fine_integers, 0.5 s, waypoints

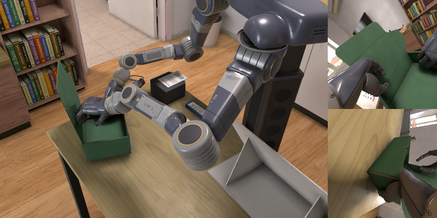R 531 -146 22, 67 -5 -74, -2 100 -8, 5, tips 13 38 123, 21 58 124, 4 58 124, -12 59 121, -27 56 109. L 561 35 151, 33 -14 -93, -79 49 -36, 26, tips 15 -26 124, 21 -67 125, 4 -67 125, -13 -68 122, -28 -70 109. Base. Camera 447 888 903, -12 -75 -65, -98 17 -1
53097,-14575,2206,-596,24085,-868,513,1318,3780,12324,2093,5802,12449,417,5785,12407,-1210,5902,12102,-2730,5648,10935,56129,3509,15068,-14156,25139,-4283,2567,1514,-2630,12418,2138,-6695,12524,400,-6701,12546,-1266,-6759,12183,-2774,-7008,10902,0,0,0

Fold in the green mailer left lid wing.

53157,-14552,1027,-685,23803,-875,0,1516,4426,12125,2093,5446,12398,418,5634,12407,-1211,5946,12094,-2722,5632,10931,48207,3777,14726,-15234,25089,-4410,2927,1514,-2433,12417,2138,-6891,12524,399,-6903,12546,-1277,-7081,12189,-2774,-7205,10902,-3,13,5
